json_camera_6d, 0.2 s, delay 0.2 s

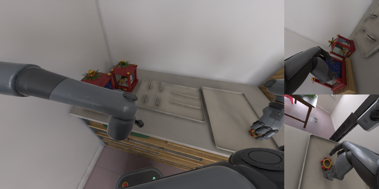R 596 192 491, -1 70 71, -71 50 -50, 37, tips 16 10 124, 27 82 125, 6 44 75, -13 40 66. L -133 33 488, -47 21 86, -7 96 -27, 17, tips 17 -23 124, 25 -69 125, 6 -44 75, -13 -40 67. Base. Camera 520, 0 -69 -72
{"right": {"position": [0.596, 0.192, 0.491], "rotation": [0.706, 0.511, -0.491, -0.708, 0.497, -0.501], "gripper": 0.037, "thumb": [0.016, 0.010, 0.124], "index": [0.027, 0.082, 0.125], "middle": [0.006, 0.044, 0.075], "ring": [-0.013, 0.040, 0.066]}, "left": {"position": [-0.133, 0.033, 0.488], "rotation": [0.878, 0.192, 0.439, -0.074, 0.959, -0.272], "gripper": 0.017, "thumb": [0.017, -0.023, 0.124], "index": [0.025, -0.069, 0.125], "middle": [0.006, -0.044, 0.075], "ring": [-0.013, -0.040, 0.067]}, "base": [0.000, 0.000, 0.000]}

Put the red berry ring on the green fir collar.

{"right": {"position": [0.598, 0.203, 0.500], "rotation": [0.715, 0.506, -0.483, -0.699, 0.503, -0.508], "gripper": 0.031, "thumb": [0.017, 0.013, 0.124], "index": [0.026, 0.078, 0.125], "middle": [0.006, 0.044, 0.074], "ring": [-0.013, 0.040, 0.066]}, "left": {"position": [-0.133, 0.033, 0.488], "rotation": [0.878, 0.192, 0.439, -0.074, 0.960, -0.272], "gripper": 0.017, "thumb": [0.017, -0.023, 0.123], "index": [0.025, -0.069, 0.125], "middle": [0.006, -0.044, 0.075], "ring": [-0.013, -0.040, 0.066]}, "base": [0.000, 0.000, 0.000]}
